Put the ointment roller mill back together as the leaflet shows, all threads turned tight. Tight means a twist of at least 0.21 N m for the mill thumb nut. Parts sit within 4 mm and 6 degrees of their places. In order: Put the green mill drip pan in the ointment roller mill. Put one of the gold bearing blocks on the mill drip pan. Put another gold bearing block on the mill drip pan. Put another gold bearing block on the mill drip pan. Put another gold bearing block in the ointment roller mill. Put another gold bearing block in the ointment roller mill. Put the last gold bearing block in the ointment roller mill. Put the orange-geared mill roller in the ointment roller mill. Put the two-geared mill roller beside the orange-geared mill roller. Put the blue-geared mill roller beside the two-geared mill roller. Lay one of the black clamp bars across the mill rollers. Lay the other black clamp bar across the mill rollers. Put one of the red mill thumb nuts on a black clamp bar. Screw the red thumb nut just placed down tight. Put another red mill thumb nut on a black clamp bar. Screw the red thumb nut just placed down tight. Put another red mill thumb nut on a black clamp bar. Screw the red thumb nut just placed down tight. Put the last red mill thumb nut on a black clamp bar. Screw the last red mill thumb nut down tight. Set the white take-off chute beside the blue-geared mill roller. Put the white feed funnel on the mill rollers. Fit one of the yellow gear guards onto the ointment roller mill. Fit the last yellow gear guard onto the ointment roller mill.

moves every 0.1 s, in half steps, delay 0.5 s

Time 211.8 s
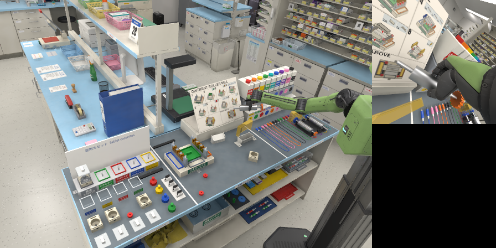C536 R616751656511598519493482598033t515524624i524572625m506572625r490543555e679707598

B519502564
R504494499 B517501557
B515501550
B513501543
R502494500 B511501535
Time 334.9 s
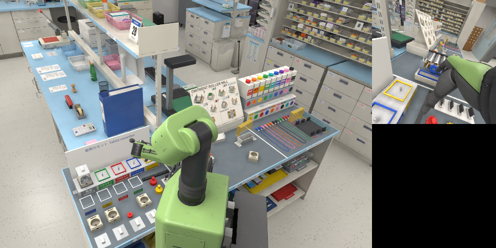C536 R472757534494593537583485553071t515488623i515604624m506544574r490540566e518706468

hold
B500500503
B501500514
B503500531
R496500499 B505500548
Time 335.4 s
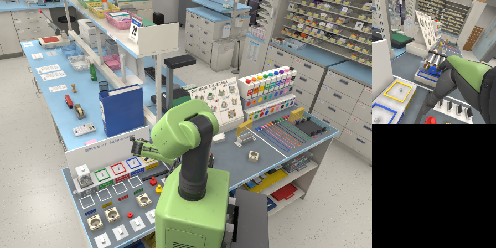C536 R472755534493593536583485553071t515488623i515604624m506544574r490540566e518702468

B506500561
R495498497 B506500568
B506500569
B506500565
B506500557
B505500544
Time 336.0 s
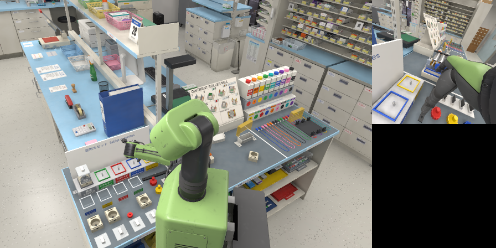C536 R453755528489593535578486561071t515488623i515604624m506544574r490540566e502702466

B503500528
R503500501
R506500504
hold
hold
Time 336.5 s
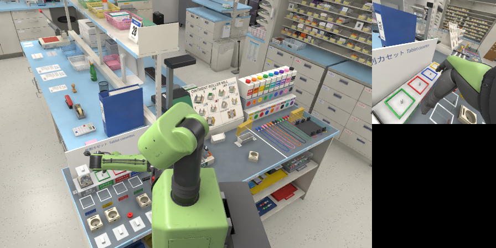C536 R415755509482593532562485577071t515488623i515604624m506544574r490540566e480702460

hold
hold
hold
hold
R503502501500498500500t500504501i500499500
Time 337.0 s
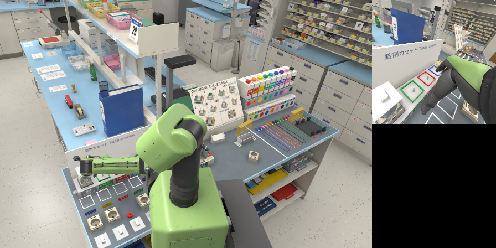C536 R408755504481593532559485580071t515488623i515604624m506544574r490540566e474702458

R513516509501492497500t501513502i500491501
R526530519504484494500t501515502i500488501
R543542531506474493500t500512501i500489500
R555548541507468492500t500506500i500490492
R560544543507466492500i500488485
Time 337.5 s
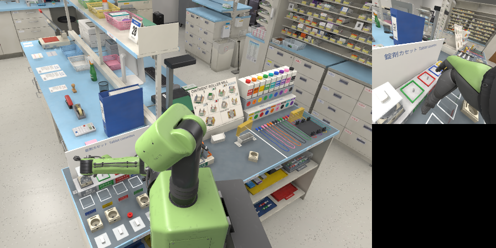C536 R408755504481593532559485580071t515488623i515604624m506544574r490540566e475702459

R559536541506464493500t500499497i501489483
R557530537503464492500t500504494i501490489
R558526534502464490500t500510487i501491496
R560522534499464489500t500511483i500497499
R564520532498464490500t500510487i500496500
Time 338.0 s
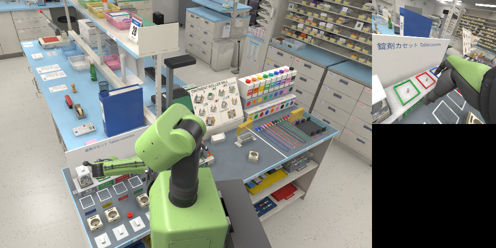C536 R418765511480593531540479589045t515505626i515586622m506544574r490540566e488699464

R567520530494466487500t501509493
R569520529491468486500t500499501i501497499
R573520528490470483500t500501499i501495498m500500498r500501498
R576518530489470481500t501503499i500500499m499500500r500501500
R579518531489470481500t500502498i500500501m500500501
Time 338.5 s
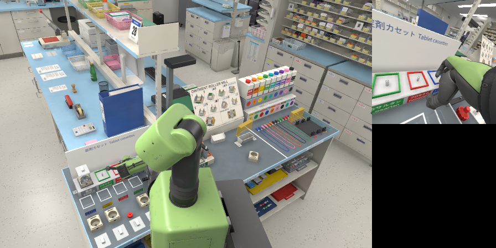C536 R432771520478594527510475596029t516514613i517572608m506544574r490540566e499690471

R579518531489472481500t500504499i500498500m500500499r500500499
R575520529490474483500t500501500i500500501m501500500r500499500
R569518525493476486500t501502500i500501500
R552516517495480489500m500500501
R535514508497486495500
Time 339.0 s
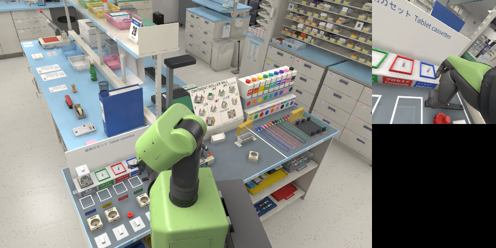C536 R453777529487598512475485596021t516521607i517569607m506544573r490541565e507676477

R519510502498492496500
hold
hold
hold
R504508498500498500500
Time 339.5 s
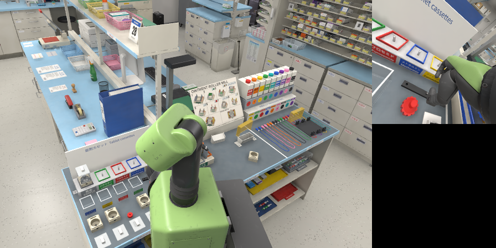C536 R470782535498600503455496589019t517523606i517570607m507544574r490540566e510677476

R507518497
R507516497
hold
hold
R499498498
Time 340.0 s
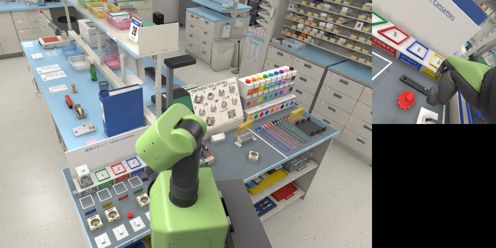C536 R472784535499600502451497587019t517523606i517570607m506544574r490540566e511680474

hold
hold
R500502500
R500510500e500512500
R500526500e500526500
R500540500e500542500
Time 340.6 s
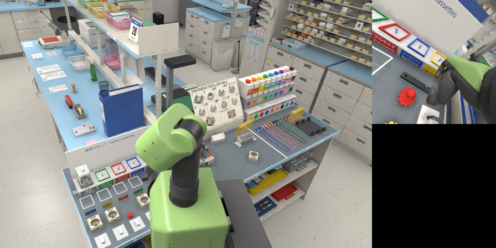C536 R473786534499600503450497587019t517523606i517570607m506544574r490540566e512682473

R500550500e500554496
R500552500e499556494
R500546500e499548498
R498530501e500530504
R498512501e500512504
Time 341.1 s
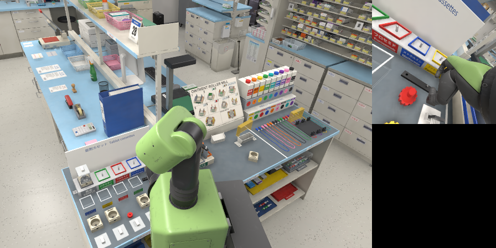C536 R473789534499600503450497587019t517523606i517570607m506544574r490540566e512687473

hold
hold
hold
hold
R496500500501502502500
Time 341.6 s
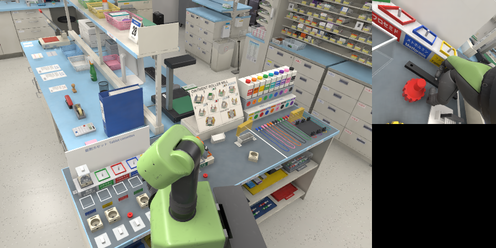C536 R473800535499600503451497587019t517523606i517570607m506544574r490540566e512697473

R491500500501504502500t500504500i500496500
R493500499t500505500i500495500
R496500500
Ri500495500
Rt500502500i500495500
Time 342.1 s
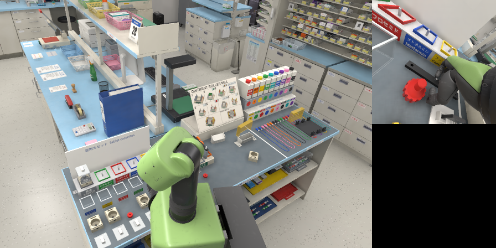C536 R473801535499600503451497587019t517523606i517570607m506544574r490540566e511697473

hold
R500500500500502500500t500503500i500495500
Rt500503500i500495500
Rt500503500i500499500
Rt500500499i500498499
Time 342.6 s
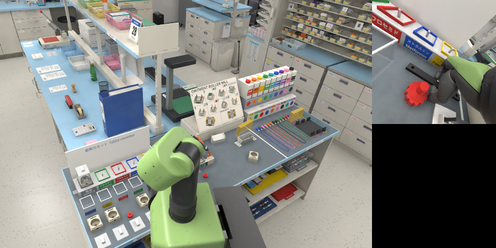C536 R472801535498600503452496588011t517528606i517565608m506544574r490540566e511697473

Rt501503498i501496497m500500498r500501498
Rt501505497i501494496m500500497r500500497
Rm500500497
Rt500506498i501493497m500500497r500500497
Rt500505498m500500497r500500497
Rm500500497
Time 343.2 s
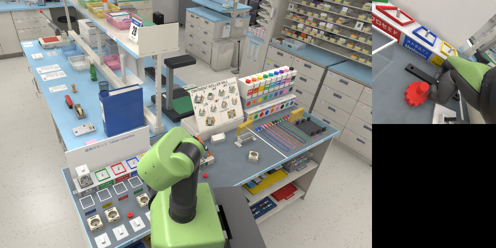C536 R472801535498600503453496588007t517530606i518560608m506544574r490540565e511698473

Rm500500497r500500497
hold
R499490498m500500497r500501497e500490500
R499474498e500474500
R500458500m500500497e501458502
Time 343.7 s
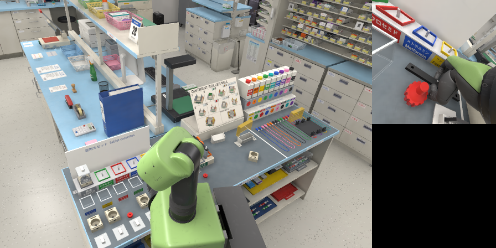C536 R472801535498600503453496588006t518532606i518561608m506544568r490540560e511697473

R502446499m500501498r500501499e501444506
R501444497e501442506
R501448497e500446504
R502454499m500501499r499501499e500454500
R500464500e501470493
R499482498e500488491
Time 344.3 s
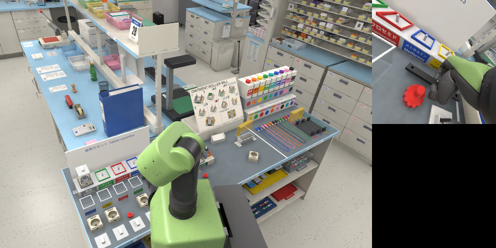C536 R472796535498600503453496588006t518532607i518560608m506544565r490541557e511692474

R499494498
hold
hold
hold
R481484498503506501500
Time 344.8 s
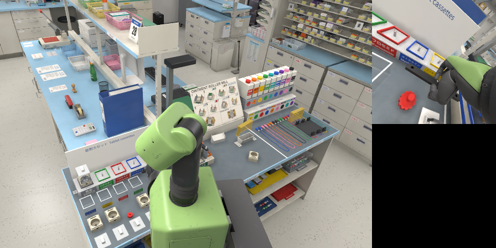C536 R472782535498600503453496588006t518532607i518560608m506545563r489543556e511679473

R461470492506514504500
R439460482511520506500
R424460474517524508500
R414458472520524510500
R414456472523524511500
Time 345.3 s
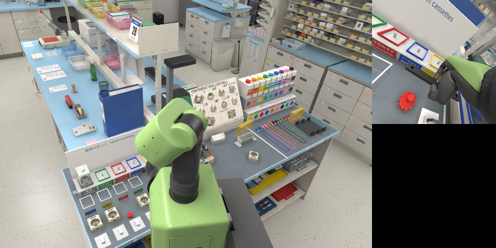C536 R472782535498600503453496588006t518532607i518560608m506546563r489543556e511678474

R412452477527526510500
R413446479526528508500
R415444483522530505500
R416440482517530503500
R415438480509532500500
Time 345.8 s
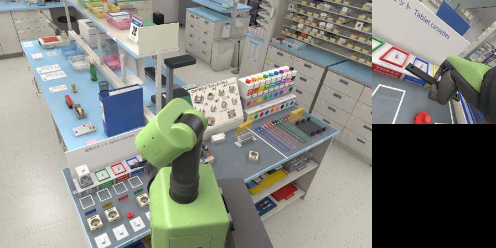C536 R455773531493599516470483594006t518532607i518560608m506546563r489543556e506672477

R416436477502534499500
R416438476494536496500
R417438475485532496500
R419442478479528499500
R423444483475524503500
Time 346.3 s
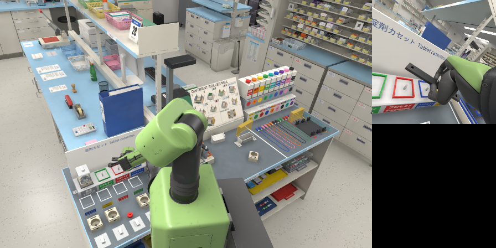C536 R430757526495592538498461592006t518532607i518560608m506546563r489543556e493685472

R431448495473522504500
R442454503472520506500
R459468511476518509500
R474482515482514509500
R490492511492506506500
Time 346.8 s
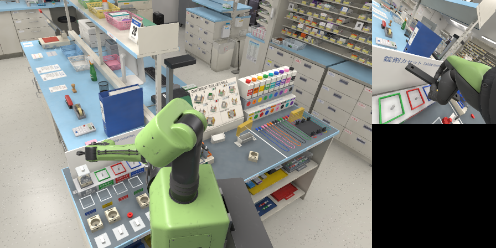C536 R410744520508595530522469593006t518532607i518560608m506546563r489543556e473691464

hold
hold
R500498500500500500500
hold
R499498498
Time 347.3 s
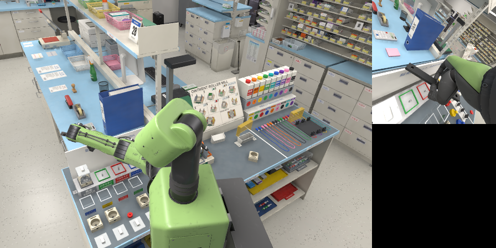C536 R397734520505600505540494591006t518532607i518560608m506546563r489543556e449682458

B500500499
B500500493
B500500481
R503498501 B500500466
R504500504 B500500452
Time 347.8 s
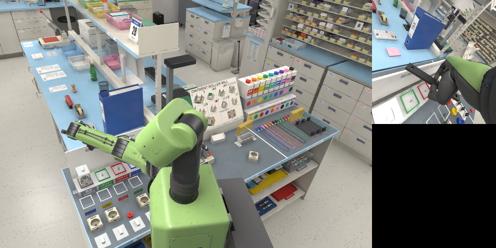C536 R397734521505600505540494591006t518532607i518560608m506546563r489543556e449682458

B500500442
B500500434
R500498500 B500500428
B500500424
R502498499 B500500423
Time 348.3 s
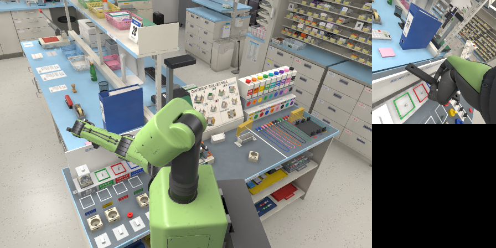C536 R408734528505600505546493588006t518532607i518560608m506546563r489543556e459682464

B500500425
B500500430
B500500438
R497496498 B500500448
B500500459
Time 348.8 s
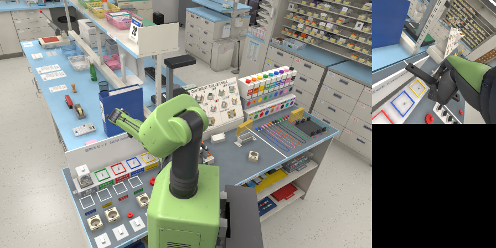C536 R455734552506600503567494574006t518532607i518560608m506546563r489543556e488682476

R497498498 B500500473
R497500498 B499500486
R495500497
R495498497
hold
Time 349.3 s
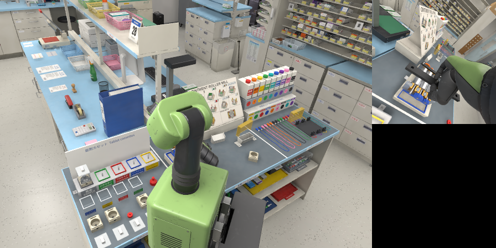C536 R501734561507600501583494556006t518532607i518560608m506546563r489543556e514682480

hold
hold
hold
R500504500e500506500
R498518499e500520500
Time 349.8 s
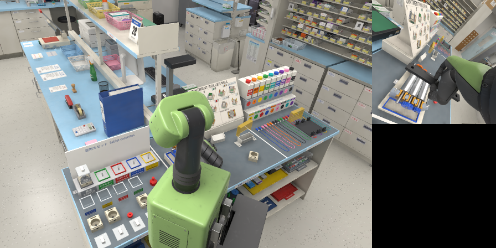C536 R508734561506600501585494553006t518532607i518560608m506546563r489543556e517682480

R498536499e500536500
R500548500e500544500
R500556500e498548499
R500552500e498548499
R498548499e500546500
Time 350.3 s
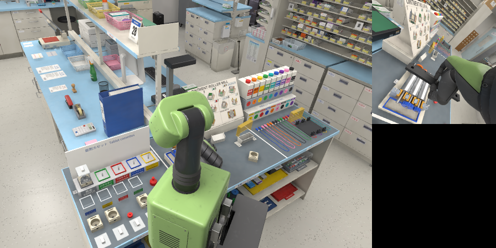C536 R508735561506600501585494553006t518532607i518560608m506546563r489543556e517684480

R500536500e502542501
R500522500e502532501
hold
hold
hold
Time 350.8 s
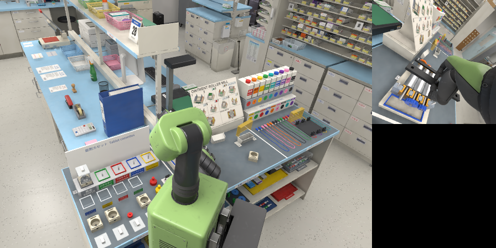C536 R508747561506600501585494553006t518532607i518560608m506546563r489543556e517694480

hold
R498500499
R496506500500498500500
R490514501501496503500t499505497
R487528499502496504500
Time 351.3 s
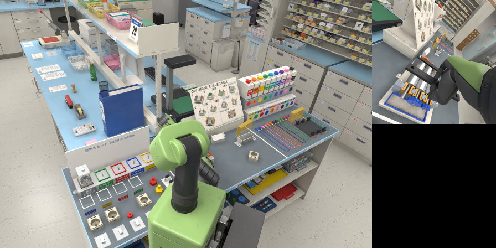C536 R508752561507600501585494553006t518532607i518560608m506546563r489543556e517701480

R488540500504496505500
R491546499501496505500
R497540498
R500526500501498503500
hold
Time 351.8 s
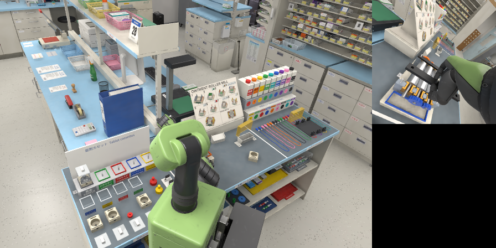C536 R507755561505600502584495554006t517532607i518561608m506546563r489543556e516702479

hold
R498498499
hold
hold
hold
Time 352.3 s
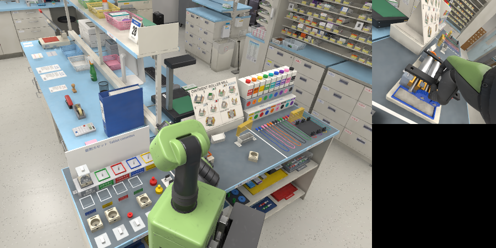C536 R506764561502600503582497557006t517532607i518561608m506546563r489543556e515704478

R498498499502504501500
R498498499502508504500
hold
hold
hold
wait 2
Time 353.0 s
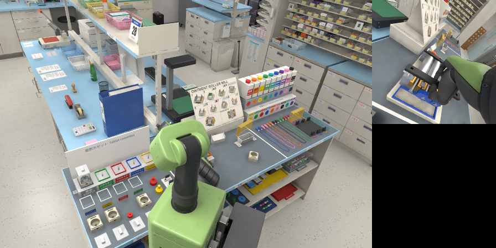C536 R505764561501600504583497555006t517532607i518561608m506546563r489543556e514704478

R498502499
R498512499e500514500
R498520499e500524500
R500518500e502520501
hold
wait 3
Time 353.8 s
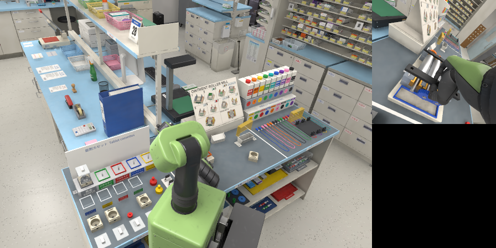C536 R505767561500600504584498554006t517532606i518561608m506546563r489543556e514706478

hold
R500492500e500494500
R500482500e500484500
R500478500e500480500
Re500486500
R498496499
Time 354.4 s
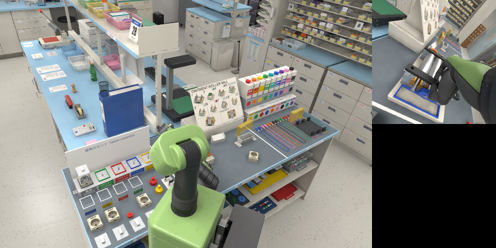C536 R505767561500600504584498554006t517532606i518561608m506546563r489543556e514707478

hold
hold
hold
hold
hold
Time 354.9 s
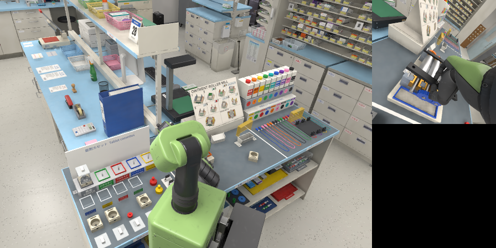C536 R505764561500600504584498554006t516532606i518561608m506546563r489543556e514704478

hold
hold
hold
R500484500
R500470500499500497500
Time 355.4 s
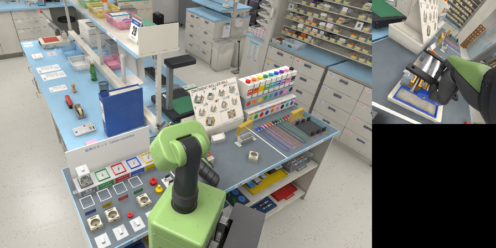C536 R505764561500600504584498554006t516532606i518561608m506546563r489543556e514704478

R511464497497502494500
R526470495493504491500
R544484493490506489500
R552500491488506488500
R536504494
R514500496
